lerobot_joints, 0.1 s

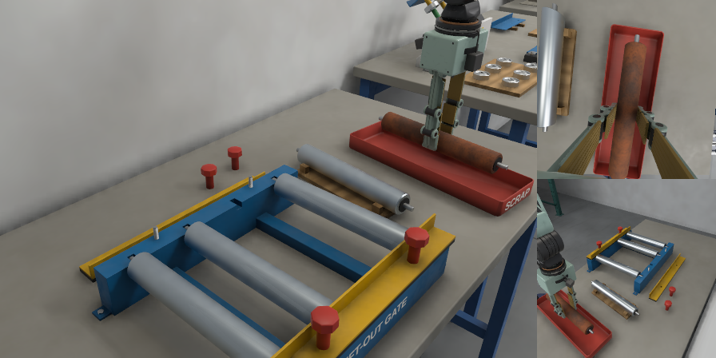R joints 4 39 121 -1 20 4, 675 -44 93, 0 0 -100, -12 -99 0, 46. Torso joints 151. Base. Camera 224 1004 611, 59 -62 -51, -73 -69 -1
{"j1.pos": 3.8, "j2.pos": 38.8, "j3.pos": 121.0, "j4.pos": -0.7, "j5.pos": 20.3, "j6.pos": 3.7, "grip.pos": 26, "t1.pos": 151.1, "forward.pos": 0.0, "left.pos": 0.0, "turn_left.pos": 0.0}

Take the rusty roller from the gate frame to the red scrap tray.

{"j1.pos": 3.8, "j2.pos": 41.7, "j3.pos": 121.4, "j4.pos": -0.7, "j5.pos": 17.0, "j6.pos": 4.1, "grip.pos": 21, "t1.pos": 151.2, "forward.pos": -0.1, "left.pos": -0.2, "turn_left.pos": 0.0}
